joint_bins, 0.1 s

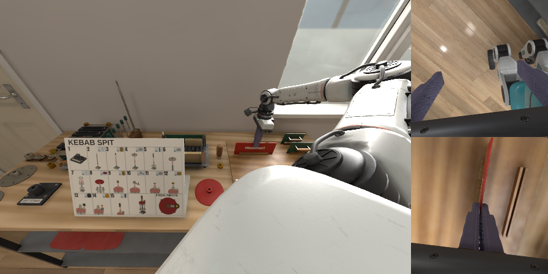R joints 40 107 -68 85 -73 65 -61, 252 -670 86, 0 0 -100, 61 -79 0, 3. L joints 12 127 26 129 -38 92 -135, 248 279 365, 0 0 -100, 0 -100 0, 128. Torso joints 339. Base. Head -52 38. Camera 123 -68 561, 49 -62 -61, -79 -61 0

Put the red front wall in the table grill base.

128 129 129 128 128 129 128 0 128 128 128 128 128 128 128 255 128 128 128 128 128 128
